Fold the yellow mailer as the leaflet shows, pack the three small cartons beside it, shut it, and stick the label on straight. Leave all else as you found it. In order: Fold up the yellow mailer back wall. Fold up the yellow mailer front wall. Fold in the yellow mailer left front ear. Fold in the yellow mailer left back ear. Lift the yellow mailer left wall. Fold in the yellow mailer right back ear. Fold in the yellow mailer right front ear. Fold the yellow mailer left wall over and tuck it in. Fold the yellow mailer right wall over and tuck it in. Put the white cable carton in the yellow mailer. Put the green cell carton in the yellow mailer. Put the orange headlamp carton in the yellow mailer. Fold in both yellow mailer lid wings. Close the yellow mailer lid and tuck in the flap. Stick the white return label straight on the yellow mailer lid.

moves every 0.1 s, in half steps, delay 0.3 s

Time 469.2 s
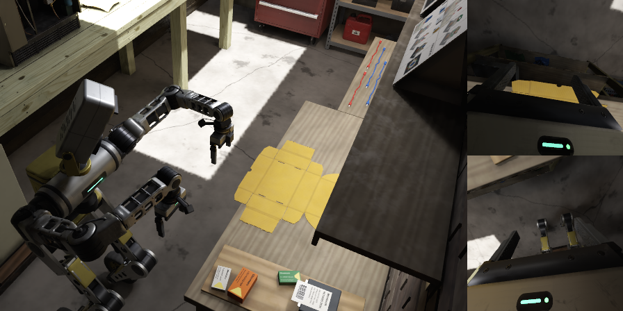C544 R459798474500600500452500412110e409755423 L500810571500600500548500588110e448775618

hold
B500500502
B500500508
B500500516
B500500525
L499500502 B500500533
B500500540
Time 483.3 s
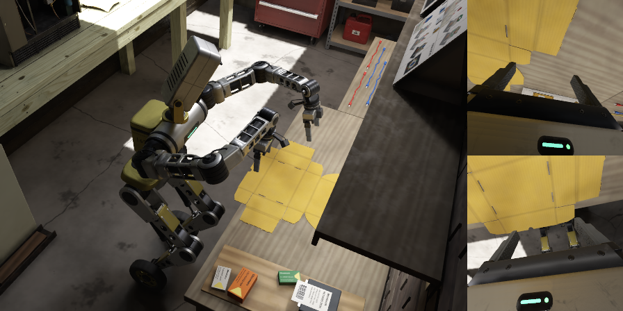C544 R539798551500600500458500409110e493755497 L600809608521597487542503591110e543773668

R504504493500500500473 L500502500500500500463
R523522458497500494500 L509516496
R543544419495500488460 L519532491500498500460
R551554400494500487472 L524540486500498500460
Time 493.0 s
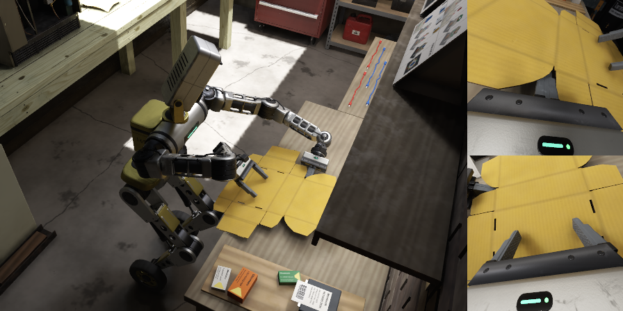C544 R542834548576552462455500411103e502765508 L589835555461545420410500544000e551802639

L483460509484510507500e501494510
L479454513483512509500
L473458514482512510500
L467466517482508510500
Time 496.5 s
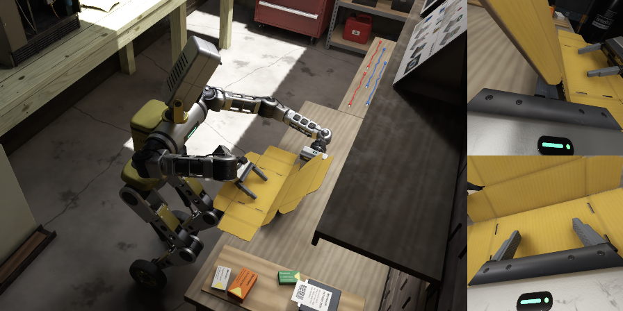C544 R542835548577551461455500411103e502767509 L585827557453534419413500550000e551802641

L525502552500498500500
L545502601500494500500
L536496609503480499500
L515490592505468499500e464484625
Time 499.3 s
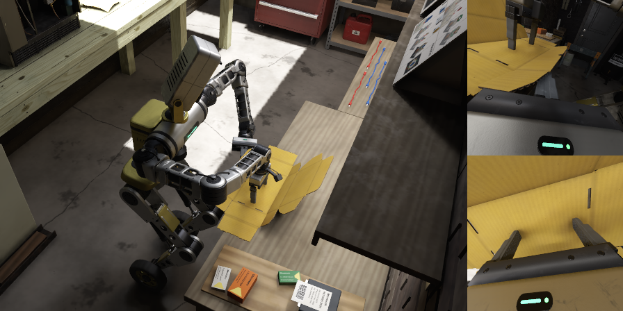C544 R540838544505600498455500411104e494772489 L524834586489511401401499511000e513787697

L531478486523500497500
L531480483523500497500
L535482479524498498500
R498520499500498500500 L540486472524498498500
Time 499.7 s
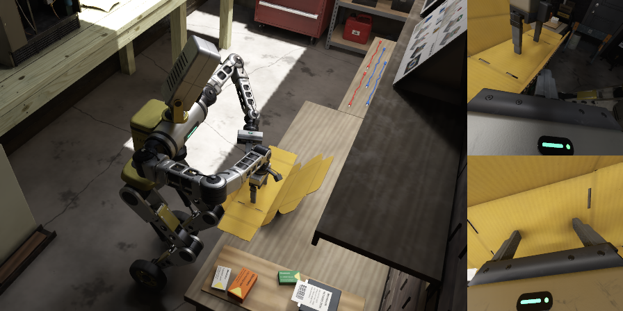C544 R540838544505600498455500411104e494772489 L529828583489530405401500511000e512784698

L546496469524498498500
L548508466524498498500
L544520472518498497500
L534526481507498500500
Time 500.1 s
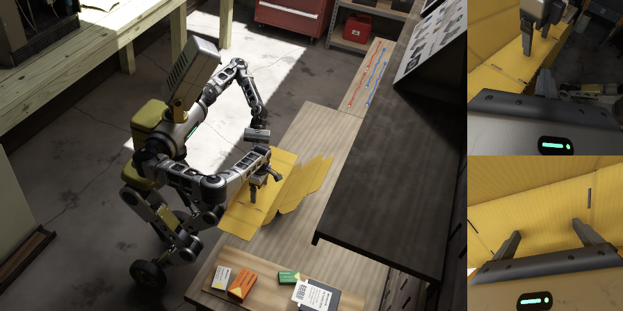C544 R540838544505600498455500411103e494772489 L537824578490550414401500512000e520789693

L520522489
L509516496
L491500507495498501500
L473484519489498503500
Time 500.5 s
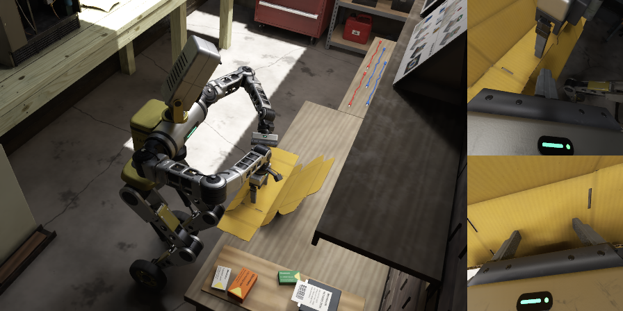C544 R540838544505600498455500411103e494772489 L544827574491557418401500511000e527794687

L458486529482500503500
L453500533475502504500
L458512529474502505500
L469518521476500505500
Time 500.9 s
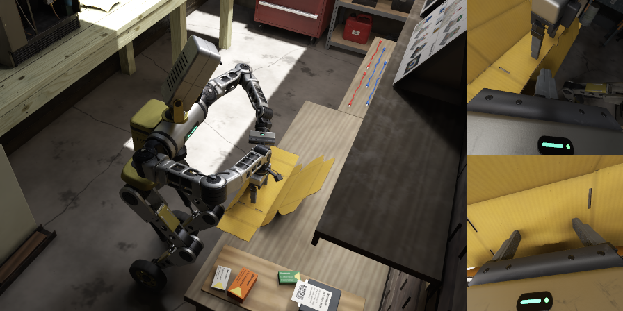C544 R540838544505600498455500411103e494772489 L538824577491549413401501511000e520789693

L474518517476500505500
L472520516475500504500
L476518514476498502500
L489510507484498500500
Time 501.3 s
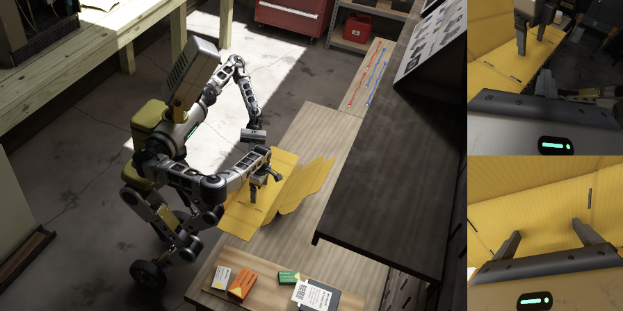C544 R540838544505600498455500411103e494772489 L530827583489531406401499512000e512784698

hold
L500502500
hold
L503502502503502499500
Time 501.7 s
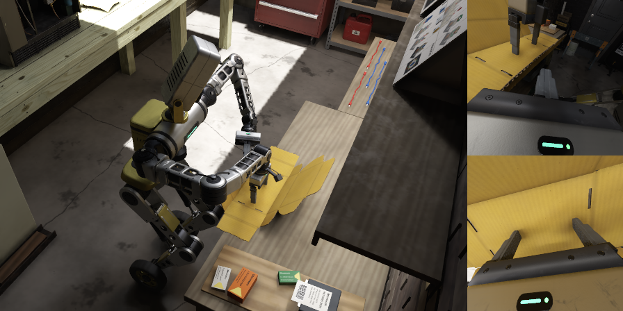C544 R540838544505600498455500411103e494772489 L527829585490519402401500510000e512784698

L513508517518508497500
L524514535534514494500
L529518542542516492500
L531520542545516491500
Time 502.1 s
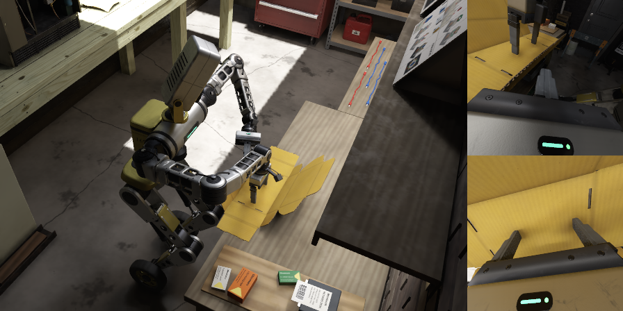C544 R540838544505600498455500411103e494772489 L528830586487525404401501513000e511782698

L531520542543516493500
L535518539539516493500
L546506513525512494500
L556492484510508499500
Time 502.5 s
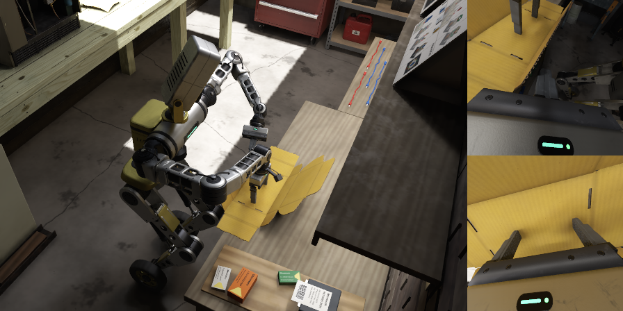C544 R540838544505600498455500411103e494772489 L534834596478555419404501526000e510780698

L555484465502510501500e553568464
L550482455500512500500e556572456
L532486445500512500500e556566447
L517488436498512499500e553556441
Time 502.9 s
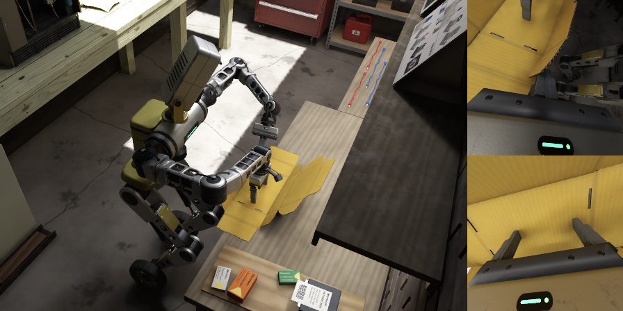C544 R540838544505600498455500411103e494772489 L545833594473564428406499535000e519791693

L497494433498514499500
L476500437500514500500
L459510448500514500500
L449514461500516500500
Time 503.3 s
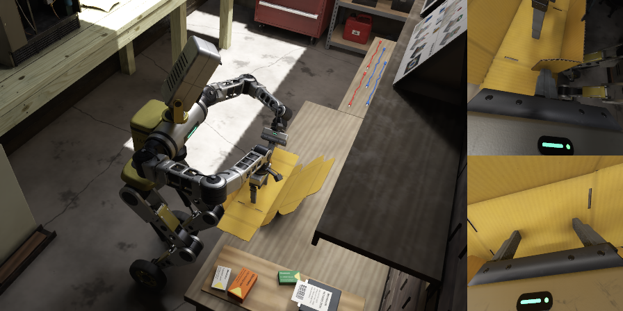C544 R540838544505600498455500411103e494772489 L549830583467564431410500543000e529801684

L455514478500512500500
L470512492498508499500
L485508498
L502502504
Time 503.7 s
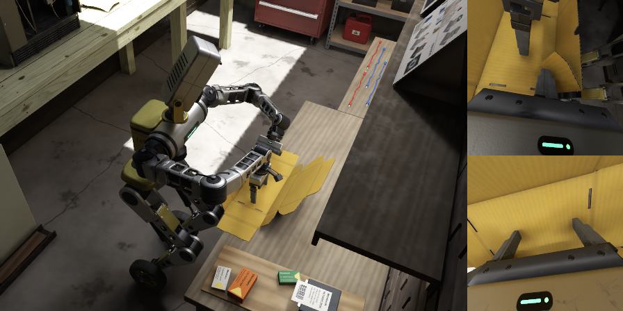C544 R540838544505600498455500411103e494772489 L539832573459565436416500554000e535808674

L539490521502490501500
L570482543502478501500
L561488570499476502500
L540500586499480502500
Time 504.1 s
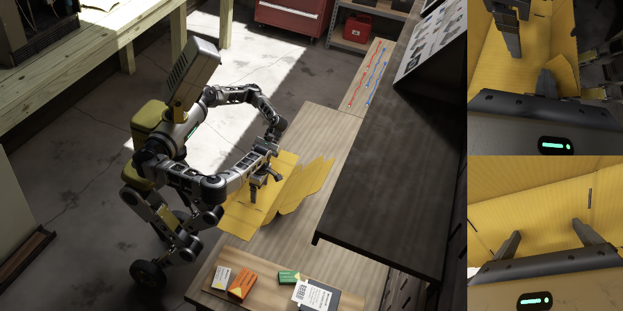C544 R540838544505600498455500411103e494772489 L540832574460565435415500552000e534807676

L550498569500490500500
L573490541501500498500
L585488525500506500500
L587492514500506500500
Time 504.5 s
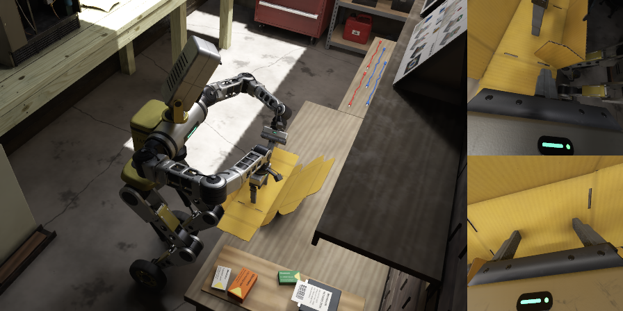C544 R540838544505600498455500411103e494772489 L552830590469564430408500540000e526799686

L588502492
L590512469
L590518458
L588520452
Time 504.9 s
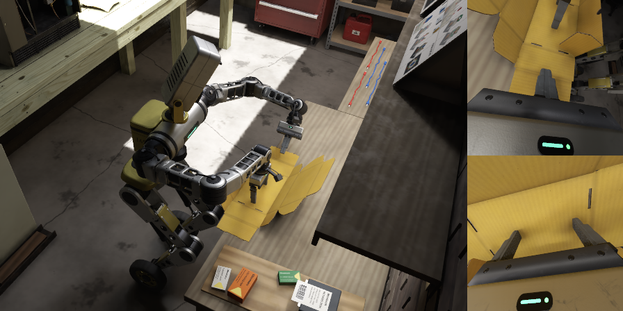C544 R540838544505600498455500411103e494772489 L569828594467564430409500543000e532803680

L585522446
L572522440
L524520431
L475516432
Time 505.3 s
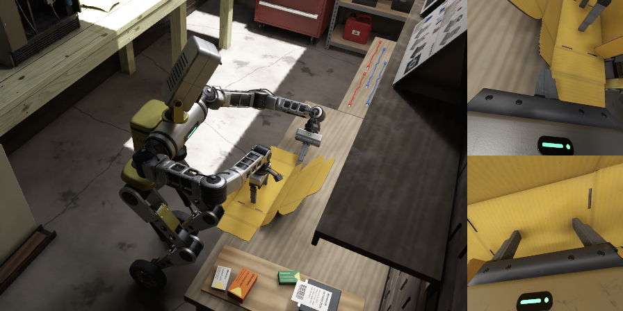C544 R540838544505600498455500411103e494772489 L591832584467564430410500543000e546806655

L447508469
L437500512e475510571
L436486530500496500500
L437474524499492502500
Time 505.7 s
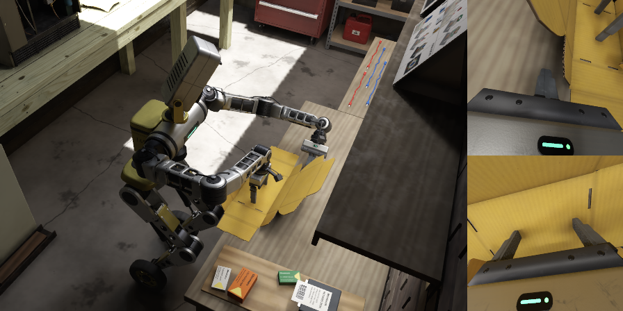C544 R540838544505600498455500411103e494772489 L588835572467564431410500543000e547808650

L436470502499490502500
L436474479499492502500
L445486459500492500500
L459498443500492500500
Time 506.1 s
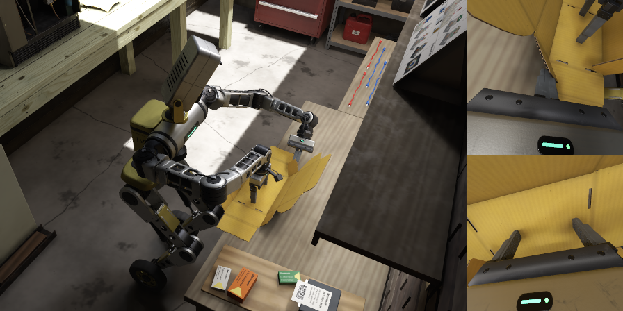C544 R540838544505600498455500411103e494772489 L574830576472564429407500537000e541807666

L477512433501490503500
L494520431499490502500
L504522449500494500500
L510516471500496500500
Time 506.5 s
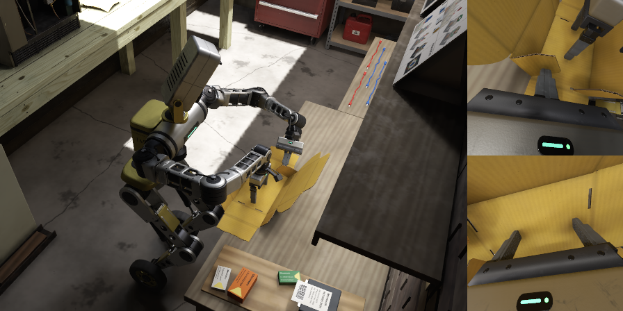C544 R540838544505600498455500411103e494772489 L565829565477564427405500531000e541809665

L508510486500496500500
L503502502500500500500
L499486541500508500500
L504474581500512500500
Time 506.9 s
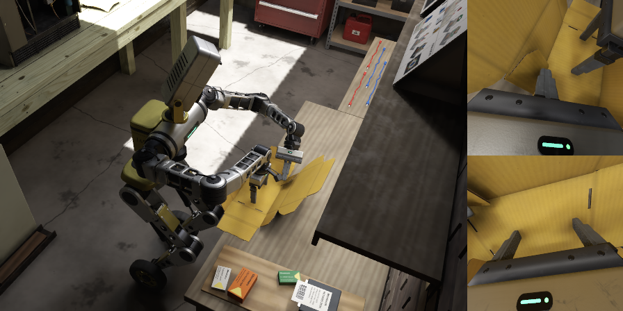C544 R540838544505600498455500411103e494772489 L566833557480564426404500527000e543811659

L528484591500514500500
L552502577500514500500
L541506545
L515502514500504500500
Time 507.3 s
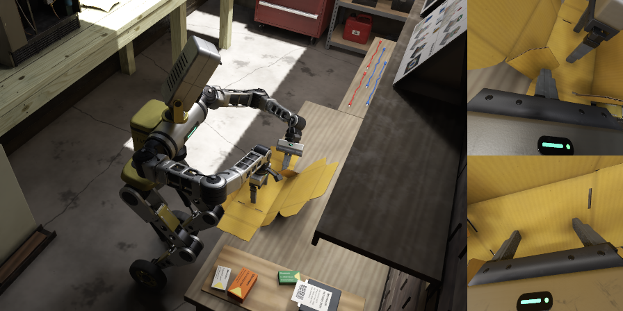C544 R540838544505600498455500411103e494772489 L568829571474564428406500534000e540808667

hold
hold
L500502500
hold
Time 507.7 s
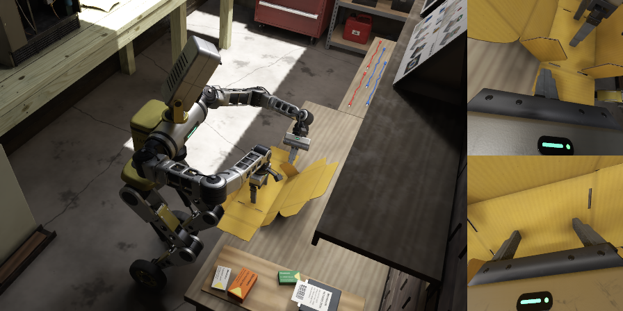C544 R540838544505600498455500411103e494772489 L573829577471564429407500538000e540807667

L496502514499512490500
L490504541496534472500
L486504559495548460500
L485504565496552456500
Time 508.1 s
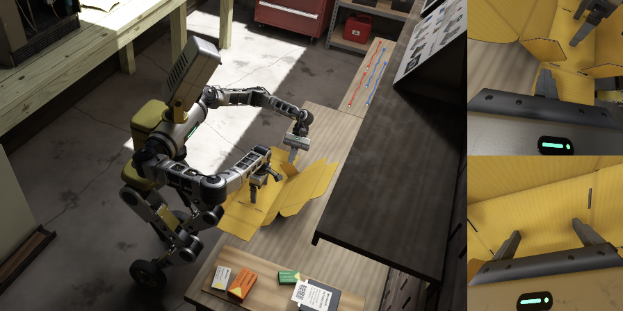C544 R540838544505600498455500411103e494772489 L573830578471565430409504542000e540807668

L483504564494552455500
L483502564493554457500
L484502563495554458500
L484504563496554456500
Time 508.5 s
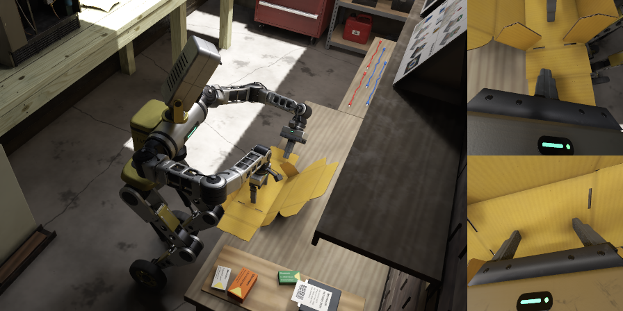C544 R540838544505600498455500411103e494772489 L570830590468572438432529568000e537805673

L483504564494554455500
L483504564493552457500
L484504563493552457500
L484502563496554456500
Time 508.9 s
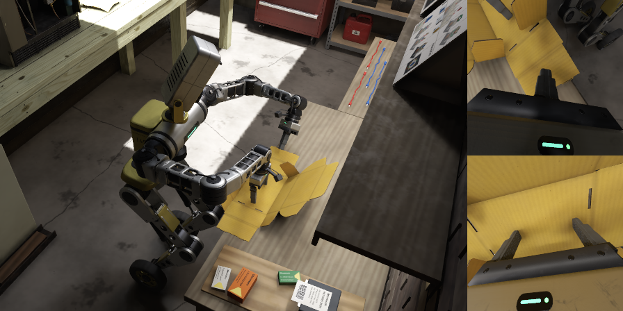C544 R540838544505600498455500411103e494772489 L565831607472581448485550586000e529800684

L488518548497542466500
L496546523497520485500
L500564504
L503568499
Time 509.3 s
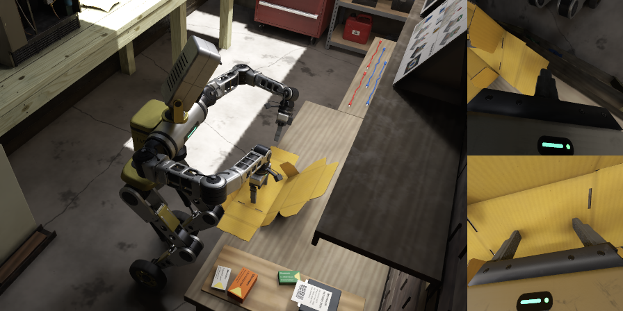C544 R540838544505600498455500411103e494772489 L562832620480586454532550580000e520790693

L497550489
L485522470
L484488465
L490456478
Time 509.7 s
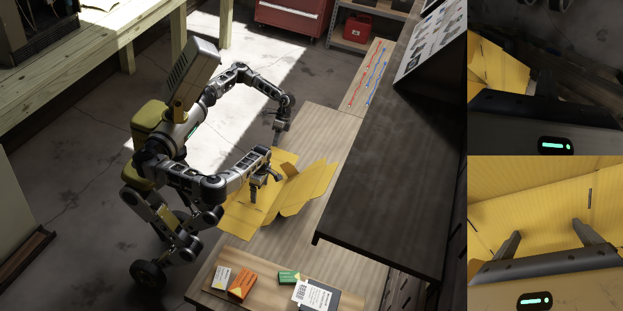C544 R540838544505600498455500411103e494772489 L562845620480586454535550579000e519791693

L495440485
L491438481
L487442471505500499500
L484450465517500494500e535516472
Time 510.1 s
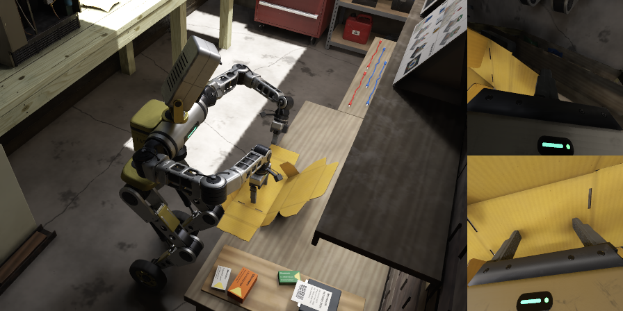C544 R540838544505600498455500411103e494772489 L559838615480587454534550580000e521793692

L483460467530502488500
L487474471545502482500
L487488471552500479500e577520413
L485496466550498478500e572506408
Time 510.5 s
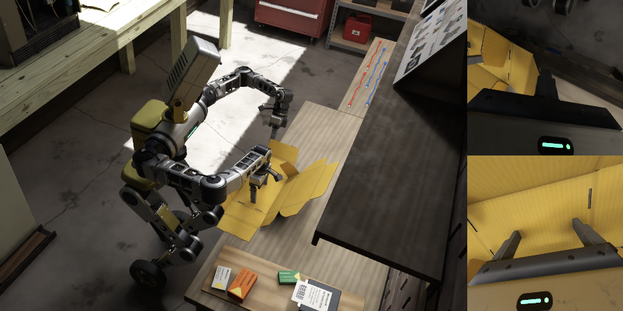C544 R540838544505600498455500411103e494772489 L555826609485593466537537585000e528795686

L486506461526498487500
L482518459488500505500
L481532461462500517500
L483540462453500521500
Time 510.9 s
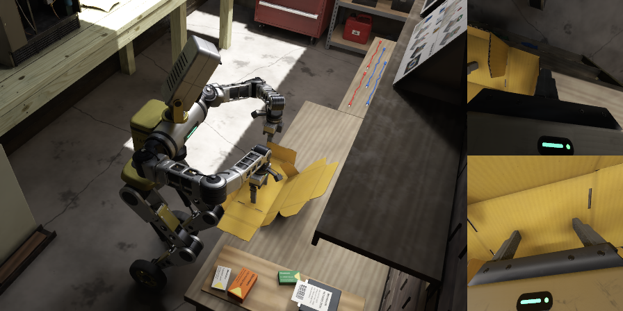C544 R540838544505600498455500411103e494772489 L552825602498600496540504592000e542798669

L493528484448496521500
L513498526446486521500
L528490556445476519500
L534508564447472515500
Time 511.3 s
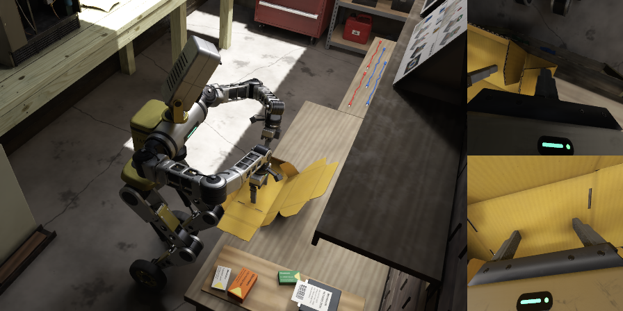C544 R540838544505600498455500411103e494772489 L549831595485592464535539585000e533801680

L530538548457472510500
L515572514472476504500
L491568476485484503500
L469530442
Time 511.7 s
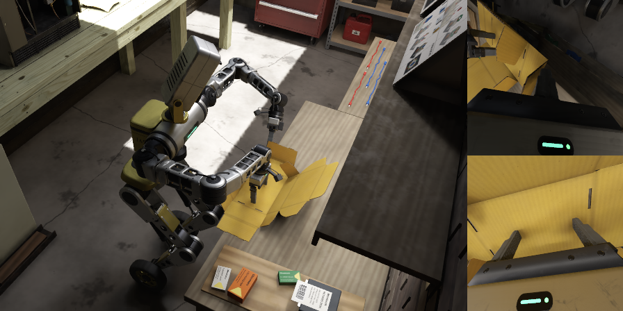C544 R540838544505600498455500411103e494772489 L554832606484572432516569570000e516787695

L468486440500502500500
L485452463500510500500
L496438472497520501500
L503444463495530501500
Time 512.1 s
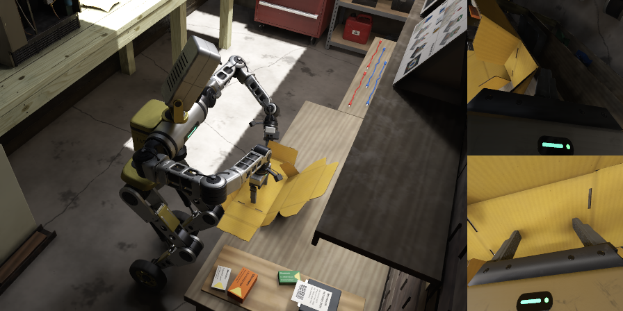C544 R540838544505600498455500411103e494772489 L550842599489564424509577564000e514785696

L508454454489532503500
L510466448485526505500e550562450
L524476470494518503500
L549486515509514496500
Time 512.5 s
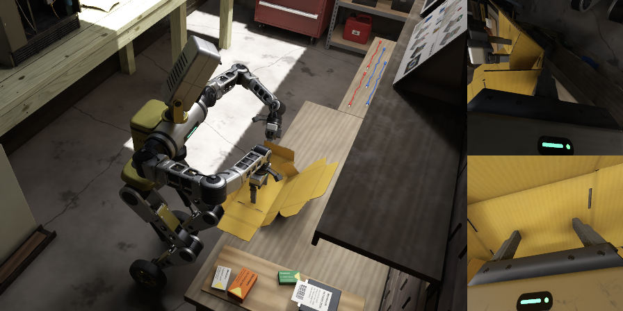C544 R540838544505600498455500411103e494772489 L550829591474561425520579558000e522798690

L563478544520512489500
L562454548529508487500
L544454535526504487500
L520476517513502494500
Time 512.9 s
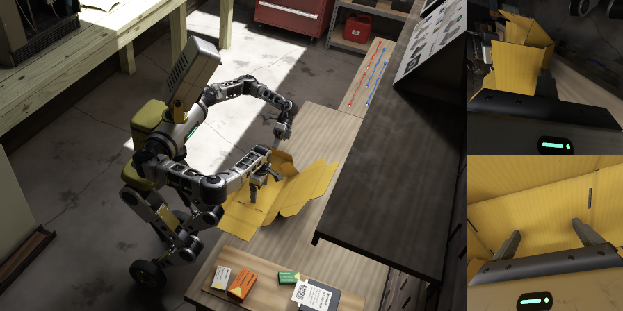C544 R540838544505600498455500411103e494772489 L557825590466563430527578557000e528802684

hold
hold
hold
R493476496 L498464483522500490528
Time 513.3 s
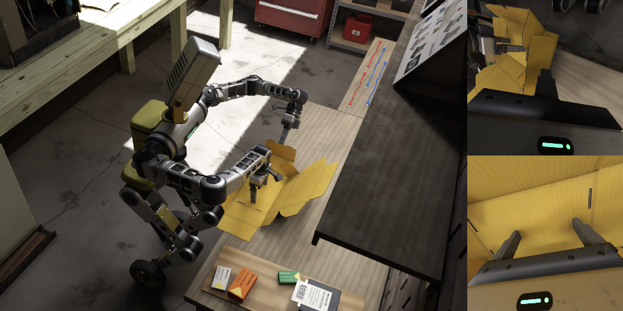C544 R540838544505600498455500411103e494772489 L564818596469574440534567566000e534800679

R487434490 L494428462543500479540
R486402485 L485420447547500474540e569444406
R485406482502504501487 L480438439545500475533e556420412
R482438464513522505500e487480490 L470464424536500477500e541410418
R479472441527540509479e443508434 L461488412530498480516e529416415
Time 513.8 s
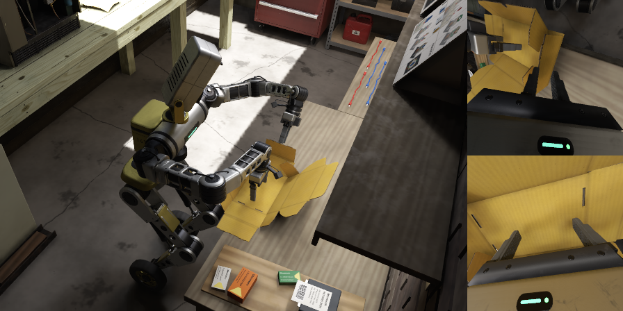C544 R538828542505600498455500411103e491766487 L563808591477587457540549578049e545793665

R477488429534548509500e427520423 L456500405526498480500e520422407
R474490429534550509486 L455510406523500481512e511438398
R475490432532550509500 L461534417521500484500e508472400
R478490431531550511487 L469562431516500489500e504498414
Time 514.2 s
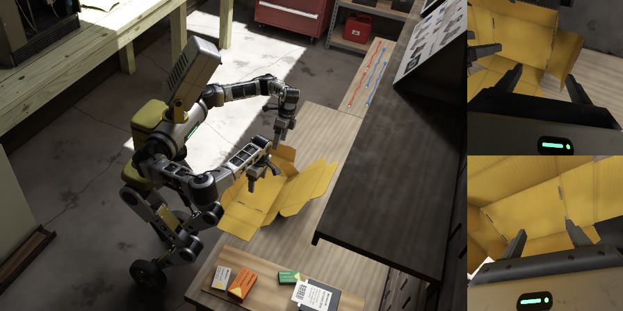C544 R534816532501599511438509422077e479765475 L556801573493598483545518587088e552774645

R484496433532550512500 L479588457509500493500e505528452
R492502435533550510487 L491604481
R503512439533550510500 L496614491
R514522441533548510486 L497608494
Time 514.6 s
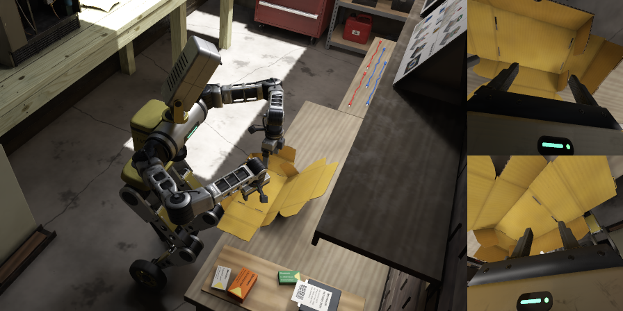C544 R529814517503594535412519456050e462771463 L548811556504600498546500589100e553773627

R525530445532548509500 L498574496
R535536449531550511488 L498540499
R549544448531548511500 L500526500
R565552448530546508489 L502522501
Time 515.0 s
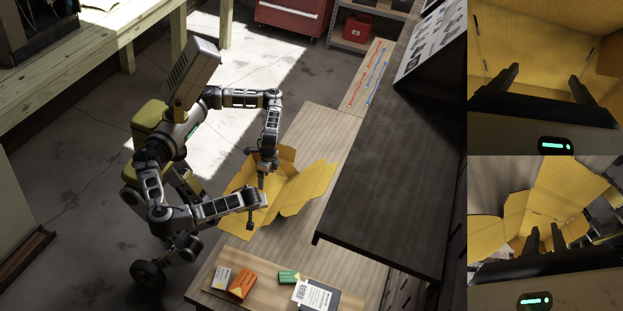C544 R530817503514582555402518498023e451778458 L547834554505600498546500589100e554784627

R581560453528544507500 L502520501
R588562461524538507500
R557540478514522504500
R522514494504508500500
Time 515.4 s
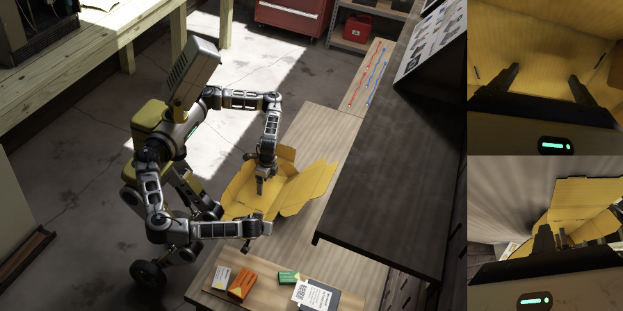C544 R540825493528571565406508532000e453785458 L547837554505600497546500589100e554785627

hold
R502500501
hold
hold
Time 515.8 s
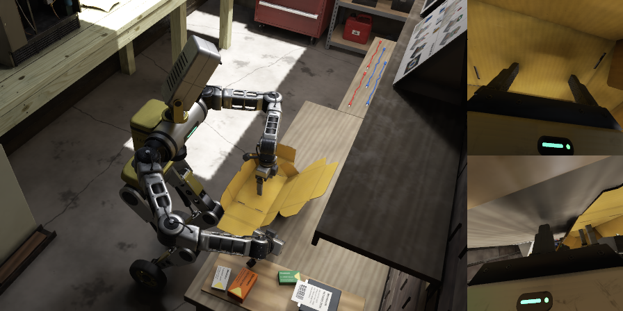C544 R552834488538564567413500550000e460791461 L547838554505600497546500589100e554785627

R503502499
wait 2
R513506545
R516510584e510492503
R490508573e491492495
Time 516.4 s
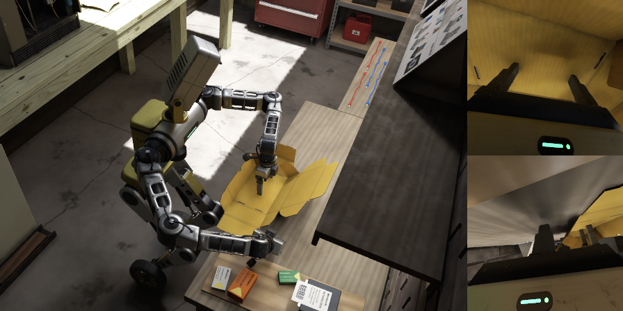C544 R552834488538564567413500550000e460791461 L547838554505600497546500589100e554785627

R460500541e456492484
R446492529500504500500
R447484527500508500500
R457476533502510501500
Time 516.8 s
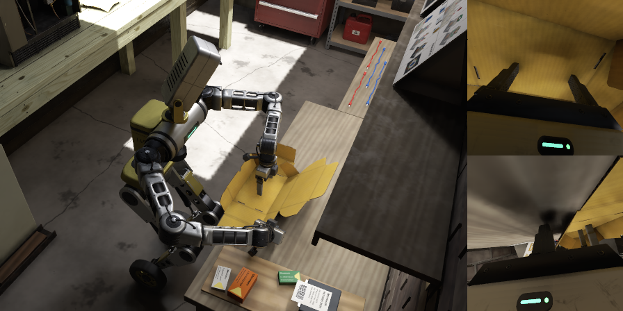C544 R551835501538564567413500549000e457789460 L547838554505600498546500589100e554785627

R470472543502510501500
R486476552500508500500
R501482558500508500500
R516492560502510501500
